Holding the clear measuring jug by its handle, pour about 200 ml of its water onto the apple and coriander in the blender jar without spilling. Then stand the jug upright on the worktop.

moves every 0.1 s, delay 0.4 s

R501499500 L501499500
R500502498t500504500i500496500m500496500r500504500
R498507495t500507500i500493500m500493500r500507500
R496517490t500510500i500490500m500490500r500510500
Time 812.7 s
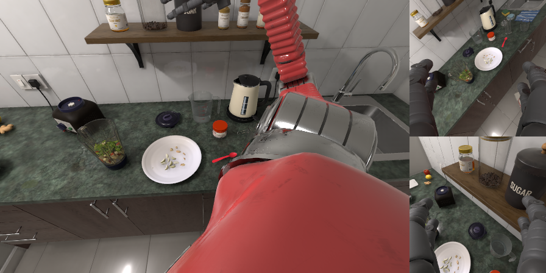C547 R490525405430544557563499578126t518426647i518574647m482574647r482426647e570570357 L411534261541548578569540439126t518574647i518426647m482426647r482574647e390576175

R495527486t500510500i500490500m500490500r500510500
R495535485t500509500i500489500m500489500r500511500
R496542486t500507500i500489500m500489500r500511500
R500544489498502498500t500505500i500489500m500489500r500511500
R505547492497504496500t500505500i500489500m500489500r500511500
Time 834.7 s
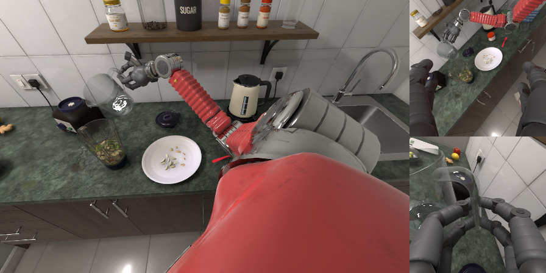C547 R422585410413536535517457588001t519493646i518509645m482509645r482490646e528604343 L411534261541548578569540439126t518574647i518426647m482426647r482574647e390576175

hold
hold
hold
hold
hold
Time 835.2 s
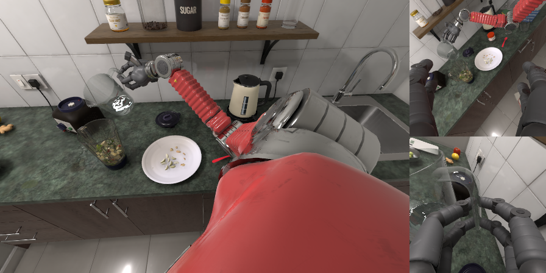C547 R422585410413536535517457588001t519493646i518509645m482509645r482490646e528604343 L411534261541548578569540439126t518574647i518426647m482426647r482574647e390576175

hold
hold
hold
Rt500535475i500456465m500458469r500546461
hold
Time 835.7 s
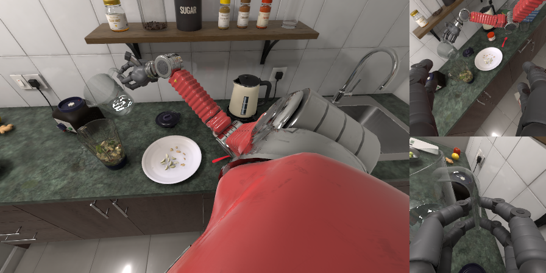C547 R422585410413536535517457588001t519492646i518509645m482509645r482490646e528604343 L411534261541548578569540439126t518574647i518426647m482426647r482574647e390576175

hold
hold
hold
hold
hold
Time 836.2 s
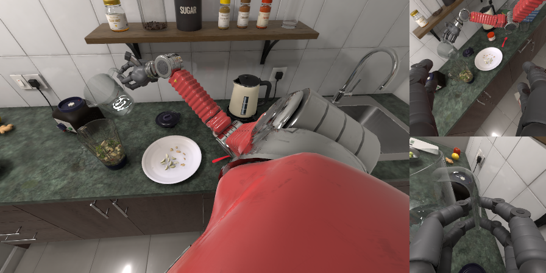C547 R422585410413536535517457588001t519492646i518509645m482509645r482491646e528604343 L411534261541548578569540439126t518574647i518426647m482426647r482574647e390576175

hold
hold
hold
hold
hold
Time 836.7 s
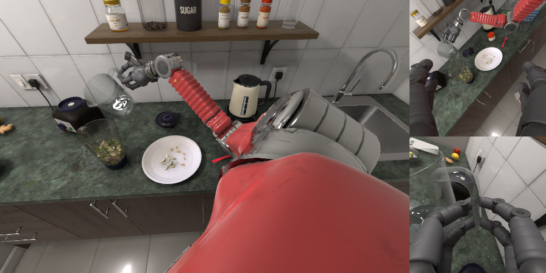C547 R422585410413536535517457588001t519492646i518509645m482509645r482491646e528604343 L411534261541548578569540439126t518574647i518426647m482426647r482574647e390576175

hold
hold
hold
hold
hold
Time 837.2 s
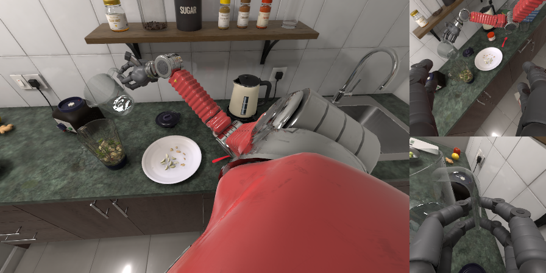C547 R422585410413536535517457588001t519492646i518509645m482509645r482491646e528604343 L411534261541548578569540439126t518574647i518426647m482426647r482574647e390576175

hold
hold
hold
hold
hold
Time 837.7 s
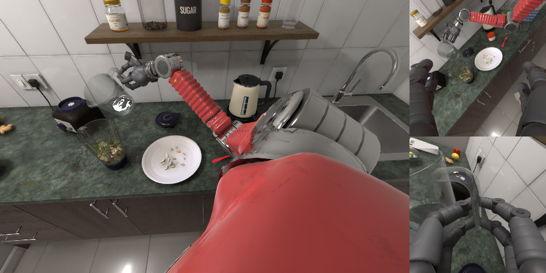C547 R422585410413536535517457588001t519492646i518509645m482509645r482491646e528604343 L411534261541548578569540439126t518574647i518426647m482426647r482574647e390576175

hold
hold
hold
hold
hold
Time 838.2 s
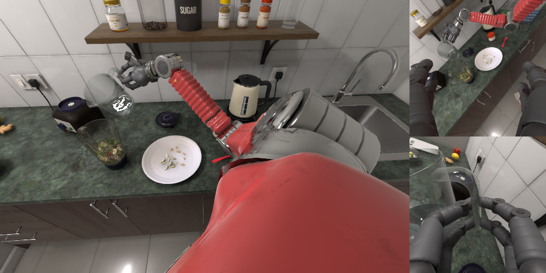C547 R422585410413536535517457588001t519492646i518509645m482509645r482491646e528604343 L411534261541548578569540439126t518574647i518426647m482426647r482574647e390576175

hold
hold
hold
hold
hold
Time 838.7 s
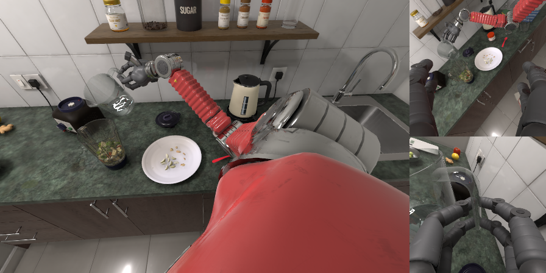C547 R422585410413536535517457588001t519492646i518509645m482509645r482491646e528604343 L411534261541548578569540439126t518574647i518426647m482426647r482574647e390576175

hold
hold
hold
hold
Rr500546460
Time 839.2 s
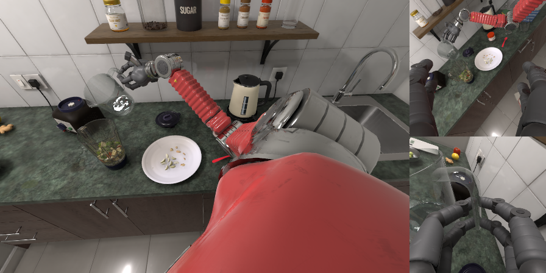C547 R422585410413536535517457588001t519492646i518509645m482509645r482491646e528604343 L411534261541548578569540439126t518574647i518426647m482426647r482574647e390576175

hold
hold
hold
hold
hold
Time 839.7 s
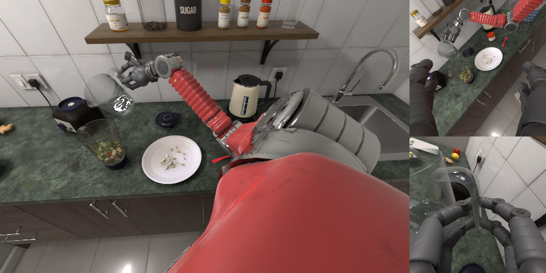C547 R422585410413536535517457588001t519492646i518509645m482509645r482491646e528604343 L411534261541548578569540439126t518574647i518426647m482426647r482574647e390576175

hold
hold
hold
hold
hold
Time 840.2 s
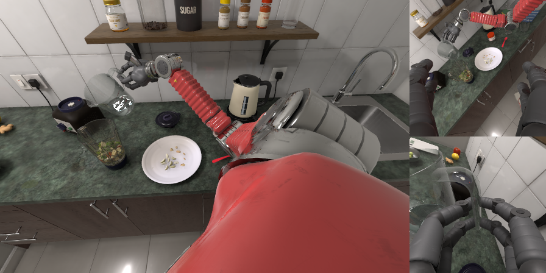C547 R422585410413536535517457588001t519492646i518509645m482509645r482491646e528604343 L411534261541548578569540439126t518574647i518426647m482426647r482574647e390576175

hold
hold
hold
hold
hold
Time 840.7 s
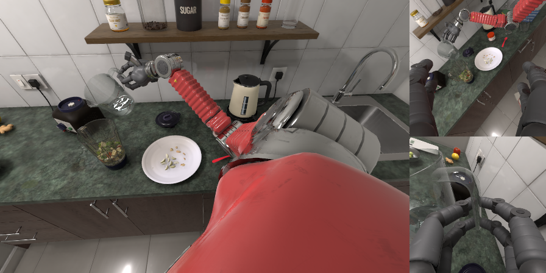C547 R422585410413536535517457588001t519492646i518509645m482509645r482491646e528604343 L411534261541548578569540439126t518574647i518426647m482426647r482574647e390576175

hold
hold
hold
hold
hold
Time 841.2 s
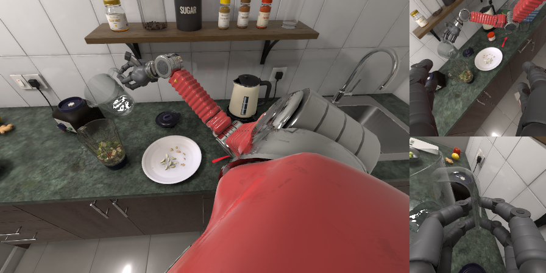C547 R422585410413536535517457588001t519492646i518509645m482509645r482491646e528604343 L411534261541548578569540439126t518574647i518426647m482426647r482574647e390576175

hold
hold
hold
hold
Rm501458470
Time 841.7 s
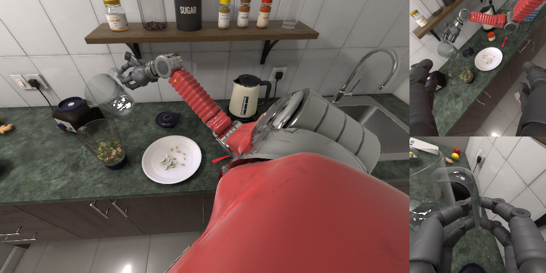C547 R422585410413536535517457588001t519492646i518509645m482509645r482491646e528604343 L411534261541548578569540439126t518574647i518426647m482426647r482574647e390576175

hold
hold
hold
hold
hold
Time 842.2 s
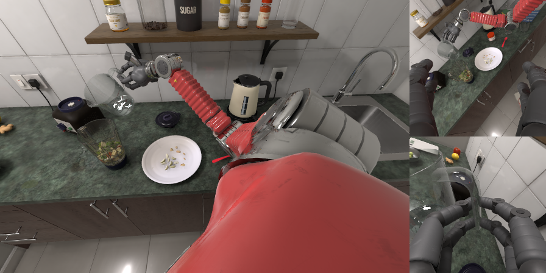C547 R422585410413536535517457588001t519492646i518509645m482509645r482491646e528604343 L411534261541548578569540439126t518574647i518426647m482426647r482574647e390576175

hold
hold
hold
hold
hold
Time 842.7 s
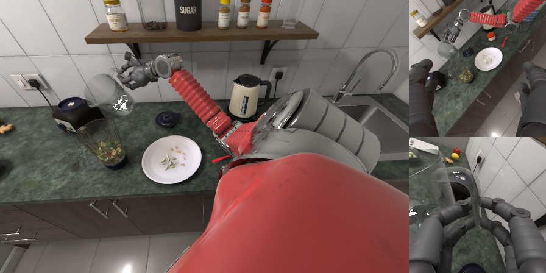C547 R422585410413536535517457588001t519493646i518509645m482509645r482491646e528604343 L411534261541548578569540439126t518574647i518426647m482426647r482574647e390576175

hold
hold
hold
hold
hold
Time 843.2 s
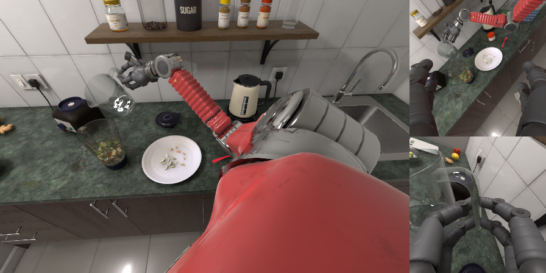C547 R422585410413536535517457588001t519492646i518509645m482509645r482491646e528604343 L411534261541548578569540439126t518574647i518426647m482426647r482574647e390576175

hold
hold
hold
hold
hold
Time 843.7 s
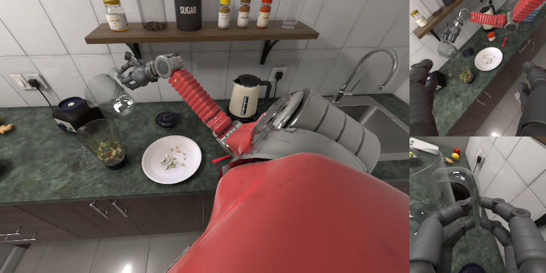C547 R422585410413536535517457588001t519492646i518509645m482509645r482491646e528604343 L411534261541548578569540439126t518574647i518426647m482426647r482574647e390576175

hold
hold
hold
hold
Rt499534476i501456464m501458470r501546460
